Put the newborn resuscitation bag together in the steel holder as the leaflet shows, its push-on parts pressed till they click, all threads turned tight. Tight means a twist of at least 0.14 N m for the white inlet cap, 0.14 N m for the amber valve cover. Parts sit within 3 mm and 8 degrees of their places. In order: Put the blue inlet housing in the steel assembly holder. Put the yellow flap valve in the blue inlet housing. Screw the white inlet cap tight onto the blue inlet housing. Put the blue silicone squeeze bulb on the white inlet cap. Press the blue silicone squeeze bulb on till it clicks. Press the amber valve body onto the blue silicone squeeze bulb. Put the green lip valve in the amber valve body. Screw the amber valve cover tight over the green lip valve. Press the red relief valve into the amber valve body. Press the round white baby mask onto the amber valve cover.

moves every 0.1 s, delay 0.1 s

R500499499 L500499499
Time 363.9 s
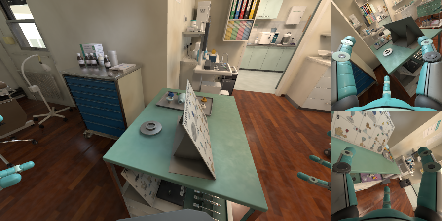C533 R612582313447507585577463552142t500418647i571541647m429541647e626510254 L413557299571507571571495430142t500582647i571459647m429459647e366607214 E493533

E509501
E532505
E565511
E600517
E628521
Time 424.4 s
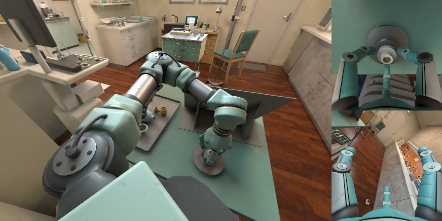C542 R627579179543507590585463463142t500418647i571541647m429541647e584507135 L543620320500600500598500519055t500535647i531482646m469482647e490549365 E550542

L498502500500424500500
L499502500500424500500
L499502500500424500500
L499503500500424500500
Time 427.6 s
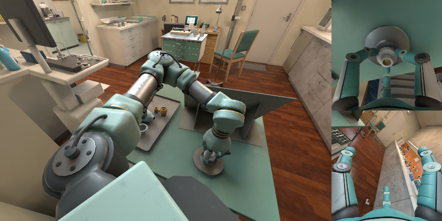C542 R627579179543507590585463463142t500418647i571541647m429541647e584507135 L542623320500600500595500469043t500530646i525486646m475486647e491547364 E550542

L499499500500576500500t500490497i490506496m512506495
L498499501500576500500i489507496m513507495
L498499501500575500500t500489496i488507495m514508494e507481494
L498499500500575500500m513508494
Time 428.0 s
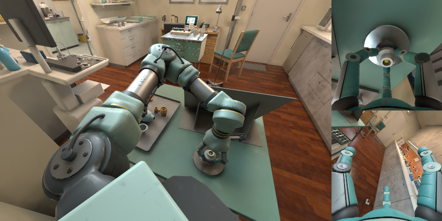C542 R627579179543507590585463463142t500418647i571541647m429541647e584507135 L543623320500600500541500409042t500529646i526486646m475485646e492542363 E550542

L499499500500575500500i488506496
L499499500500575500500
L498499500500576500500
L498499500500576500500i487507495m514509494
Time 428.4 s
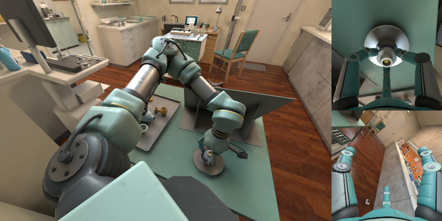C542 R627579179543507590585463463142t500418647i571541647m429541647e584507135 L543624320500600500461500408042t500529646i526485646m475485646e494536362 E550542

L498499500500576500500t500489496
L498499500500575501500m515509494
L498499500500575501500
L498499500500563500500
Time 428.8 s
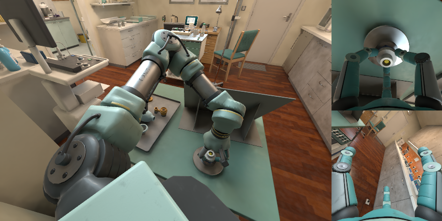C542 R627579179543507590585463463142t500418647i571541647m429541647e584507135 L542624320500600500406500466042t500529646i526485646m475485646e495531360 E550542

L498499500500541500500
L498499500500520500500
hold
hold
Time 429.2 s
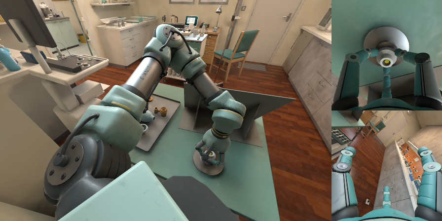C542 R627579179543507590585463463142t500418647i571541647m429541647e584507135 L542624320500600500402500521042t500529646i525485646m475485646e496529359 E550542

hold
Lt500492498i490506497m511506496
Lt500497499i497502499m504502499
Lt500501500i501500500m499500500
Lt500502500i502499500m498499500
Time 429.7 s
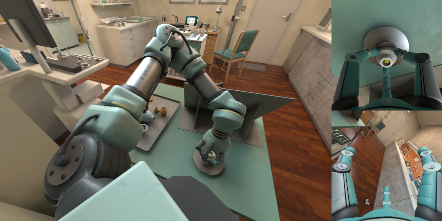C542 R627579179543507590585463463142t500418647i571541647m429541647e584507135 L542624320500600500403500522043t500529646i526484646m474484646e496529359 E550542

Lt500504500i503499500m498499500
Lt500504500i503498500m497499500
hold
Li501499500m498499500
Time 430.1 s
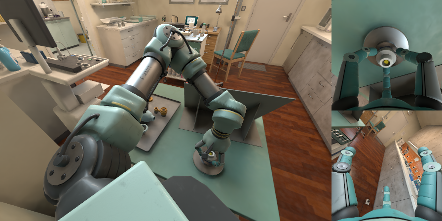C542 R627579179543507590585463463142t500418647i571541647m429541647e584507135 L542624320500600500403500522051t500533646i529483646m471483647e496529359 E550542

L499499500500497500500t500501500i501500500
L499498500500479500500t500501500
L499497500500459500500
L499497500500442499500
L499497500500435499500t500501500
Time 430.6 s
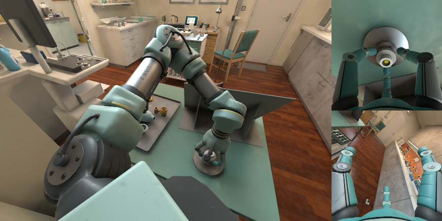C542 R627579179543507590585463463142t500418647i571541647m429541647e584507135 L542624320499600500400499506053t500535646i530483646m470482647e496529359 E550542

L499498500500433500500e497510504
L499498500500433500500
L499498500500432500500
L499499500500432500500
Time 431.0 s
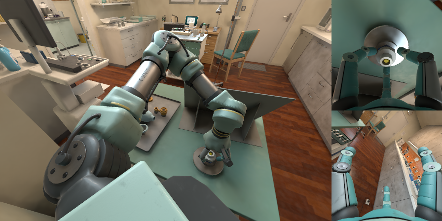C542 R627579179543507590585463463142t500418647i571541647m429541647e584507135 L543623320500600500421500439054t500535646i530483646m470482647e495533361 E550542

L498499500500432500500
L498499500500433500500
L499500500500433500500
L499500500500432500500
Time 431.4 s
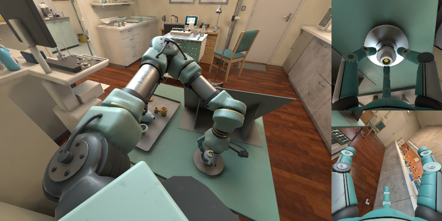C542 R627579179543507590585463463142t500418647i571541647m429541647e584507135 L542623320500600500484500401054t500535646i530483646m470482647e493537362 E550542

L499501500500432500500
L499501500501435500500t500497501i497502501m504502500
L499500500501453500500t500496501m504503500
Lt500496500i496502500m504503500
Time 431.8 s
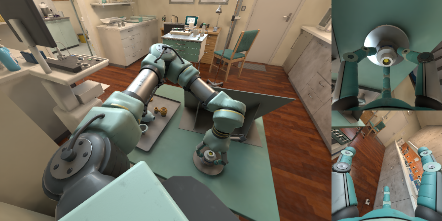C542 R627579179543507590585463463142t500418647i571541647m429541647e584507135 L543624320500600500554500416053t500535646i530483646m470482647e492543364 E550542

L498499500500490499500i498501499
Lt500494498i493504498m506504498
Lt500490497i487507495m512507495
L499499500500503500500t500486496i482510493m517510493
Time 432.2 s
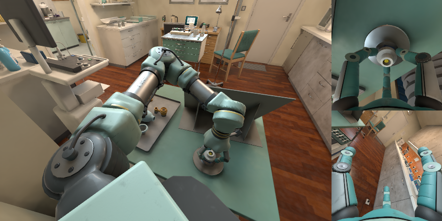C542 R627579179543507590585463463142t500418647i571541647m429541647e584507135 L542624320500600500572500431045t500531646i527485646m474485647e492544364 E550542

L499499500500521500500m516509493
L499499500500541500500t500487496
L499499500500557500500t500488496i486510494m515507494
L498499500500565500500t500489496i487509495m513506495e506482495
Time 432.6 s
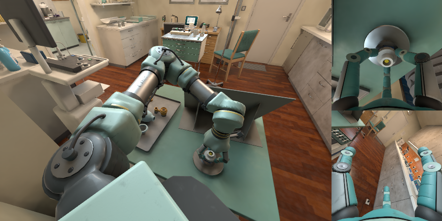C542 R627579179543507590585463463142t500418647i571541647m429541647e584507135 L543624320500600500560500420042t500530646i525485646m475487646e492543364 E550542

L498499500500567500500t500490496i488509495
L499499500500568500500t500491497m512506496
L498499500500568500500i489508495m511506496
L498499500500568500500i488509495m512506496
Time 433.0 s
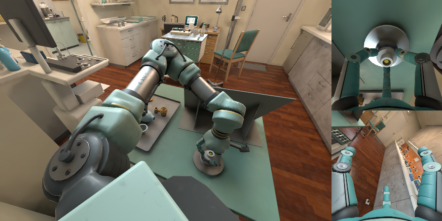C542 R627579179543507590585463463142t500418647i571541647m429541647e584507135 L543624320500600500493500400042t500530646i525485646m475486646e493538362 E550542

L498499500500568500500i489510495m513504495
L498499500500565500500i490512495
L498499500500548500500i492515496m515500496
Li494519495m516495496
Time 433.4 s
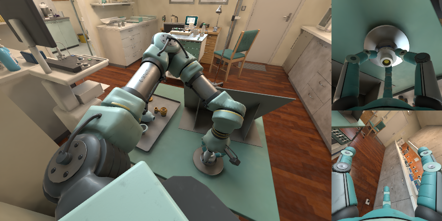C542 R627579179543507590585463463142t500418647i571541647m429541647e584507135 L542624320500600500428500431042t500529646i522479646m473492645e495534361 E550542

Li495521495m516491497
Lt500493498i496520496m513492498
Li497518496m511495498
hold
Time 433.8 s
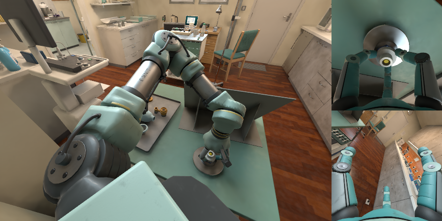C542 R627579179543507590585463463142t500418647i571541647m429541647e584507135 L542624320500600500414500449042t500529646i523481646m475489646e495532360 E550542

Lt500496499i496506499m506499499
Lt500499500i499500500m500501500
Lt500501500i501500500m499500500
Lt500503500i503500500m498499500
Lt500504500i504500500m498498500
Lt500506500i506500500m495496500
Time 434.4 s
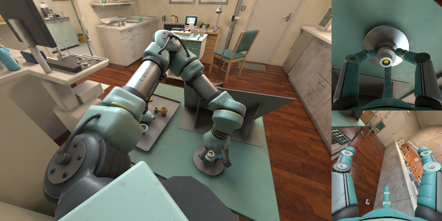C542 R627579179543507590585463463142t500418647i571541647m429541647e584507135 L542624320500600500414500450046t500531646i524479647m472488646e495532360 E550542

Li506501500m496495500
Li504502500
Li503502500m499497500
hold
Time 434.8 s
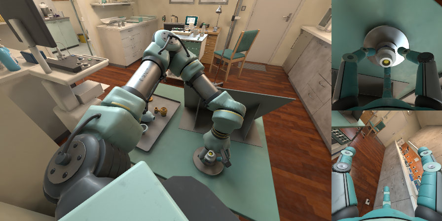C542 R627579179543507590585463463142t500418647i571541647m429541647e584507135 L542624320500600500413500450056t500536646i531480647m468483646e495532360 E550542

hold
hold
L498484502
L494470505500499500500t500504500i504498500m496497500
L484462518501497499500t500513500i511494500m489493500
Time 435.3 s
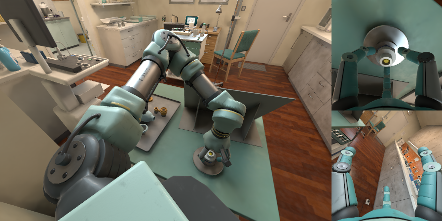C542 R627579179543507590585463463142t500418647i571541647m429541647e584507135 L542622320500600500413500450058t500537646i532481647m468482646e495532360 E550542

L471466531502493499500t500517500i514492500m485491500
L460475544503491498500m488493500
L454482551504489498500e427501511
L451486554504489498500e424509508
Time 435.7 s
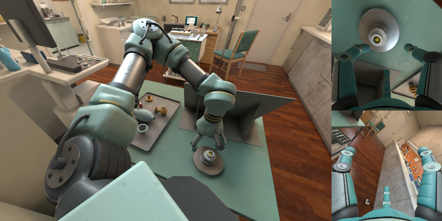C542 R627579179543507590585463463142t500418647i571541647m429541647e584507135 L534612330502600502417503444089t500553646i545474647m455474647e481525362 E550542

L451487554505489498500e422519506
L450488553505489498500e422522501
L448488551505488498500e422529497
L445489550505488497500
